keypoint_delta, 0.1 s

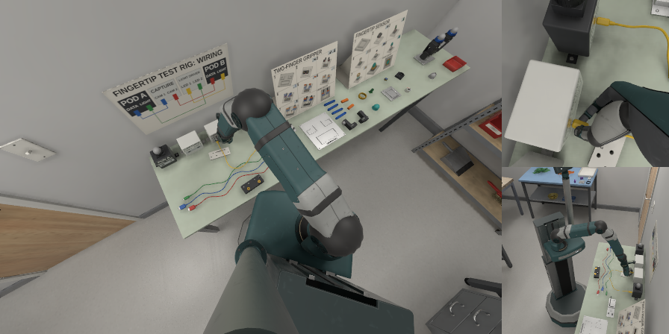R -186 851 491, -75 64 17, 66 72 22, 0, tips 13 39 123, 15 60 125, 6 45 63. Base. Camera 894, 0 93 36, 100 0 0

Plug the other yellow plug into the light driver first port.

R495501506498497500504504502t506523490i505476489m500500499 B500500500
